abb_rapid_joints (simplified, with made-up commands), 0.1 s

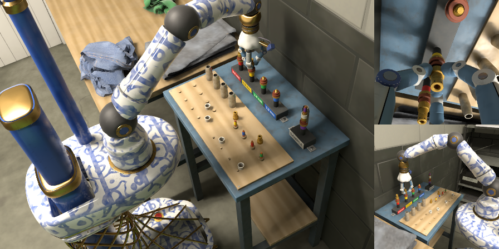R joints 1 43 24 77 -17 64 -142, 596 132 109, 0 1 -100, -97 22 0, 14, tips 0 -15 147, 14 7 146, -13 8 146. Torso joints 499. Base. Camera 1 -877 1101, 19 65 -74, 89 -43 -14
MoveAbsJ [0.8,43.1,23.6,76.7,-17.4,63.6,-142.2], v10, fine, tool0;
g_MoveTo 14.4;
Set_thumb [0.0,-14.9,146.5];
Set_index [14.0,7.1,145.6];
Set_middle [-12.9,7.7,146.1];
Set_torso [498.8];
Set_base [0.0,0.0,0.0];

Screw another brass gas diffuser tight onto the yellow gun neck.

MoveAbsJ [-3.3,42.2,16.9,76.6,-12.1,63.1,-114.2], v300, fine, tool0;
g_MoveTo 0.5;
Set_thumb [0.0,-4.1,141.7];
Set_index [1.6,0.4,138.9];
Set_middle [-1.0,0.7,139.1];
Set_base [-0.1,0.0,0.0];
